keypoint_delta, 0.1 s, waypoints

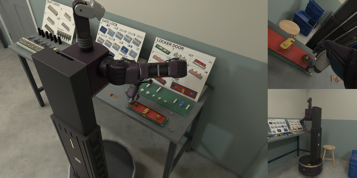R 7 955 903, 11 99 -1, -62 5 -78, 18, tips 14 19 91, 14 61 92, 5 37 62, -8 34 55, -18 33 50. Base. Camera 1803, 0 68 73, 100 0 0

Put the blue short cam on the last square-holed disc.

R502477500497501497504500504t500500501i500499500m500500499r500499499l500501499 B500500501
